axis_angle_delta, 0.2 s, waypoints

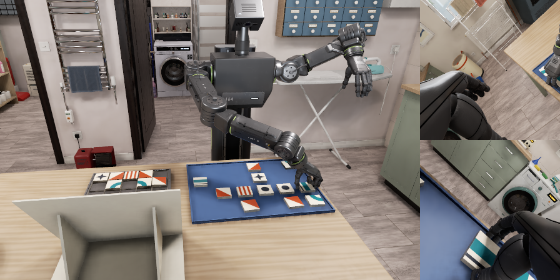R 544 147 878, -1 0 -100, -2 100 0, 46, tips 13 11 105, 20 70 106, 5 69 105, -8 34 51, -17 33 47. L 417 325 1187, 0 0 -100, -100 -1 0, 81, tips 13 10 103, 18 -89 104, 3 -90 105, -11 -90 102, -24 -88 86. Base. Camera 1355 -296 1475, -89 11 -44, 12 99 0

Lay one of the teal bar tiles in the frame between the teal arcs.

right position: -0.4 -3.4 3.9; rotation: 0.01 -0.03 -1.00 5.9; gripper: 3.1; thumb: 0.0 1.2 -0.2; index: -0.1 -0.6 0.0; middle: 0.0 -0.7 -0.1; ring: 0.0 0.0 -0.2; little: 0.0 0.1 -0.3
left position: 0.0 0.0 0.0; rotation: 0.04 0.07 -1.00 0.5
base: 0.0 0.1 0.0
